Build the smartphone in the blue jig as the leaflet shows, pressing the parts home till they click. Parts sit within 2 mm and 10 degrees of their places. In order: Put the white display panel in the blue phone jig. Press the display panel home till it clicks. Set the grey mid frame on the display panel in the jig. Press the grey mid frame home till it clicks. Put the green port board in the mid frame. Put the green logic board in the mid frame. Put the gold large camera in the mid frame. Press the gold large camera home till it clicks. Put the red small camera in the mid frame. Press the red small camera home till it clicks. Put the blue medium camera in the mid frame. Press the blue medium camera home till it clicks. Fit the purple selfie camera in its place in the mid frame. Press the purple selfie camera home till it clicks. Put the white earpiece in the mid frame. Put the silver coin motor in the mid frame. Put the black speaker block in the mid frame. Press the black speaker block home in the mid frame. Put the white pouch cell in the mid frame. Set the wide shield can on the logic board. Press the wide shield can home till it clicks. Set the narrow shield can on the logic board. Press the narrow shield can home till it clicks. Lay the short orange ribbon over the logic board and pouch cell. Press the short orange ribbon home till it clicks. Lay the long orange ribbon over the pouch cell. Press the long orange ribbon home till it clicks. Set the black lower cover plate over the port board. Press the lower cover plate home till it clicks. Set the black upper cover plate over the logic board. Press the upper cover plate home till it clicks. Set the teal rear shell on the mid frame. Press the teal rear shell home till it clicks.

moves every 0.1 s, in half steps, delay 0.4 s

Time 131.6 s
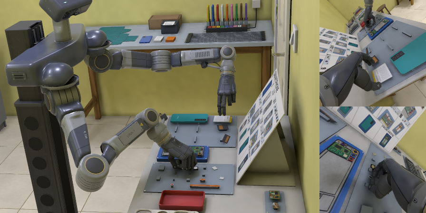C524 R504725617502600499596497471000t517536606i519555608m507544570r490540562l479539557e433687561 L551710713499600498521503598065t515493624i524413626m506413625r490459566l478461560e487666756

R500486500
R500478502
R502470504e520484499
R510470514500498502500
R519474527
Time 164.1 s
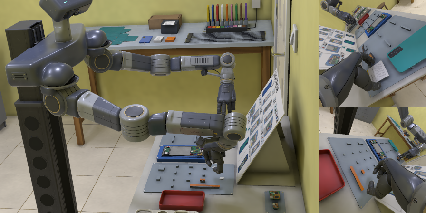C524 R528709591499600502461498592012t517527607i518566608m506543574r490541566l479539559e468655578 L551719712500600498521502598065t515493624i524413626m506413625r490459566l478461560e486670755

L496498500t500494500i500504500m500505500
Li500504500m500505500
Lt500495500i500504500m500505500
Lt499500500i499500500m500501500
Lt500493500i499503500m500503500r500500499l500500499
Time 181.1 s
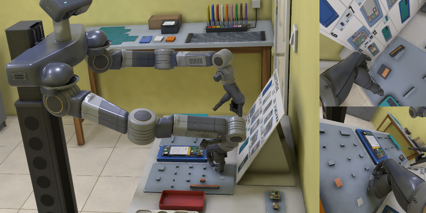C524 R532725617499600502461498592007t518531607i518561609m506543569r490541561l479540555e472663588 L554709696463592513416461539071t515512623i515395624m506457575r490460566l478461559e491662750

R494468506500504498500 Lt500490492i500513487
R489468520500514498500 Lt500492490i500506492
R483474537500524500500 Lt500497495i500503493
R472484559500530502500e471510459 Lt500497494i500500498
R465492577500536500500 Lt500496499i500504499m500500499r500500499
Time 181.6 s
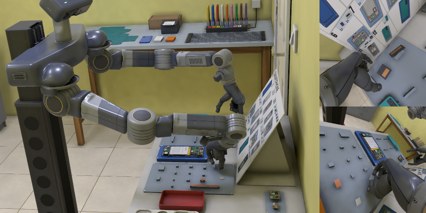C524 R532720617499600502462498592007t518531607i518561609m506543569r490541561l479540555e471662585 L554709696463592513416461539043t515494622i515415620m506457574r490460566l478461559e491662750

R461500587500538500500 Lt500498496i500500499m501500500r499500500
R461506587500536500500 Lt500498500i500502499m500500499r500500499
R467508579500536500500e486510488 Li500502499m500500497r500500498l501500498
R472510565502536500500 Lt500501499i500499500m500500501r500500501l500500501
R481508541502526500500 Lt500501498m500500501r500500501l500500501
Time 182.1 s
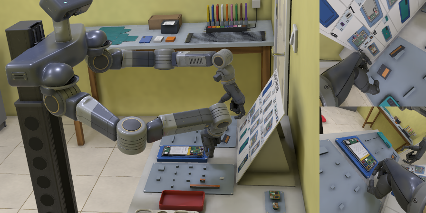C524 R525717634500600501490499600007t518531607i518561609m506543569r490541561l479540555e463666574 L554709696463592513416461539034t515488614i515420613m506457574r490460566l478461559e491662750

R489504522502514500500 Lm500500502
R494502510
R496502502500502500500
hold
hold
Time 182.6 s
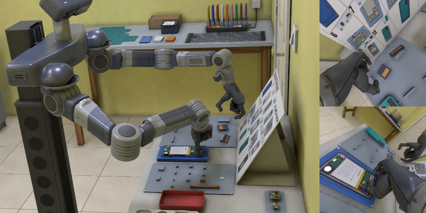C524 R519719649500600502516498599007t518531607i518561609m506543569r490541561l479540555e460668571 L554709696463592513416461539035t515488612i515419613m506457574r490460566l478461560e491662750

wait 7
R500498500
hold
hold
hold
R500500500500500502500
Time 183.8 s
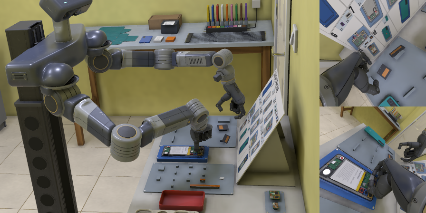C524 R519719649500600502517498599007t518531607i518561609m506543569r490541561l479540555e460668571 L554709696463592513416461539035t515488611i515418613m506457574r490460566l478461560e491662750

R500502500502498504500t499502499i501495498
R500504500
R500504500500500500500
R498502500
Ri500497499
Rt500501500i500499500
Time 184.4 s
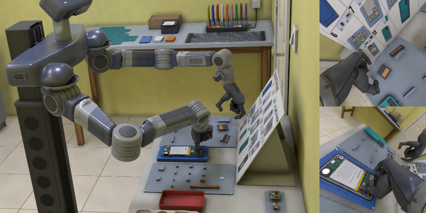C524 R520720649498600502516498599007t518531607i518561609m506543569r490541561l479540555e461668572 L554709696463592513416461539035t515488611i515418613m506457574r490460566l478461560e491662750

Rt500499500i500501500
Rt500497500i500502500
Rt500496500i500503500
Rt500499500i499504500m500500502r500500502l500500501
Ri499502499m500500504r500499503l500500502
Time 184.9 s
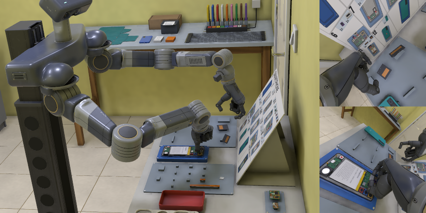C524 R519720649498600502516498599007t518530607i518561609m506543569r490541561l479540555e461669572 L554709696463592513416461539035t515488611i515418613m506457574r490460566l478461560e491662750

R498494500t500502499m500500504l500500503
R498490500t500505499i501494499m500500504r500499503l500499503
R498492500t500506499i501495500
Rt500504500i501495500
Rt500502500i500495500
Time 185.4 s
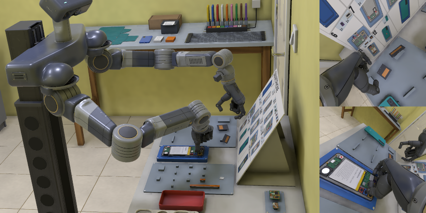C524 R520720649498600502516498599011t518528607i517565608m506543572r491540564l478539557e461668572 L554709696463592513416461539035t515488611i515418613m506457574r490460566l478461560e491662750

Rt500501500i500495500
Rt500502500i500495500
Rt500503500i501495500
Rt500503500i501495500
Rt500503500
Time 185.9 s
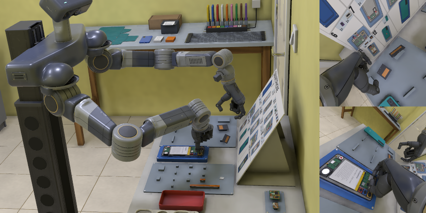C524 R520719649498600502516498599001t518534606i518557608m506543574r491540566l478539559e461668572 L554709696463592513416461539035t515488611i515418613m506457574r490460566l478461560e491662750

Rt500503500
Rt500504500
R498504500t500505499
R498508500500500498500t500501499i500499499
R498510500500500496500t500502498i500497497m500500498r499501499l501501499
R500510500i500497498m500500497r499500497l501501498
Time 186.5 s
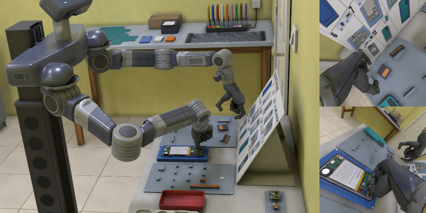C524 R520719649498600502516498599000t518538607i519551609m506543574r491540566l478539559e461668572 L554709696463592513416461539035t515488611i515418613m506457574r490460566l478461560e491662750

R500510498498500498500m500500497r500500497
Rm500500497r500500497l500500498
Rm500500497r500501498l500500498
Rr500501498
hold
